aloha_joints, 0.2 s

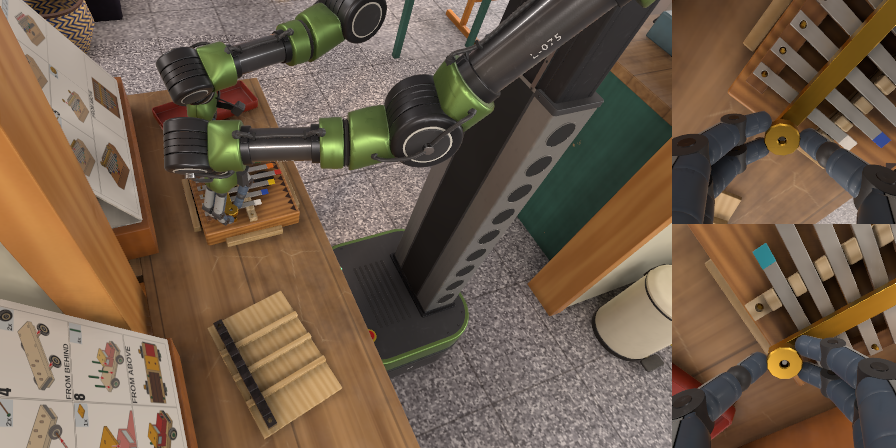R joints -12 18 70 -33 -111 -59, 536 -180 87, 0 0 -100, 41 91 0, 21, tips 0 -21 146, 12 17 147, -12 17 147. L joints -19 26 58 33 -107 57, 533 8 87, 0 0 -100, -81 -58 0, 21, tips 0 20 146, 12 -18 147, -12 -18 147. Torso joints 814. Base. Camera 618 556 808, -30 -51 -81, -92 36 12
[-0.326, 0.451, 1.016, 0.576, -1.864, 1.003, 0.16, 0.000, 0.020, 0.146, 0.012, -0.018, 0.147, -0.012, -0.018, 0.147, -0.216, 0.314, 1.224, -0.584, -1.935, -1.026, 0.16, 0.000, -0.021, 0.146, 0.012, 0.017, 0.147, -0.012, 0.017, 0.147, 0.814, 0.000, 0.000, 0.000]

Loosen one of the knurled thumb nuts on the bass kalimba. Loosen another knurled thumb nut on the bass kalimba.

[-0.313, 0.420, 1.065, 0.629, -1.798, 1.143, 0.05, 0.000, 0.018, 0.145, 0.012, -0.016, 0.146, -0.012, -0.015, 0.146, -0.230, 0.288, 1.261, -0.633, -1.864, -1.166, 0.06, 0.000, -0.015, 0.143, 0.012, 0.014, 0.145, -0.012, 0.015, 0.145, 0.814, 0.000, 0.000, 0.000]
